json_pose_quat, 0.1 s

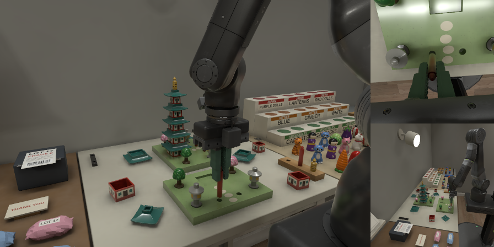R 323 112 86, 1 0 -100, 0 -100 0, 11. Base. Camera -72 392 333, 86 -43 -26, -45 -89 -2
{"arm": {"position": [0.323, 0.112, 0.086], "rotation": [0.000, 1.000, 0.002, 0.004], "gripper": 0.011}, "base": [0.000, 0.000, 0.000]}

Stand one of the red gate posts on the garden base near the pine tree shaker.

{"arm": {"position": [0.324, 0.112, 0.076], "gripper": 0.007}}
